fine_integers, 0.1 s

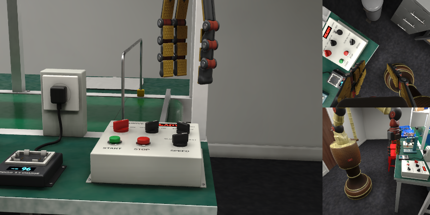R 671 326 982, -1 -1 -100, -14 -99 1, 64. Camera 215 -119 1076, 65 72 -24, 75 -67 2
67114,32618,98172,31276,-2129,-72,6445

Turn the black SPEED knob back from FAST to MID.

71085,36831,96544,31307,-2818,25,2752
